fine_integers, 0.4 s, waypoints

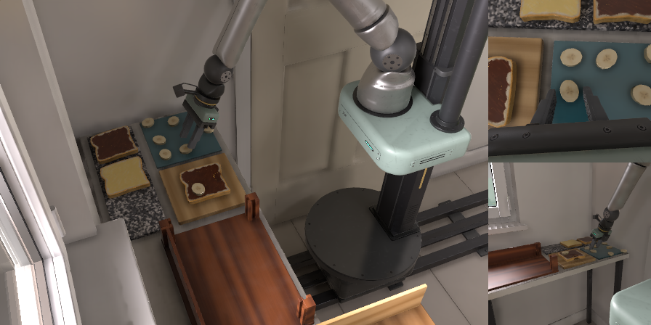R 580 -107 46, 46 7 -88, 13 -99 0, 40. Base. Camera 840 1005 1118, -25 -65 -72, -93 36 -1
58043,-10655,4610,-30080,-2013,-7463,4011,0,0,0

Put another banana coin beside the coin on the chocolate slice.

59057,-10488,2543,-30087,-2004,-7455,4011,2,1,1
